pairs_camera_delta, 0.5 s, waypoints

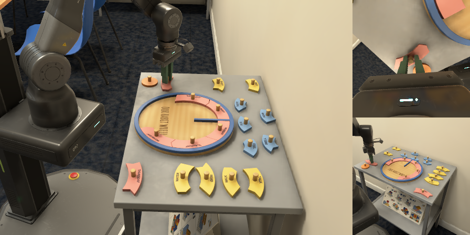R -33 -139 1316, -2 81 58, -52 49 -70, 17. Camera 681, 2 -81 -59

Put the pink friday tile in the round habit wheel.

position x=+1 y=-8 z=-5 grip=-9
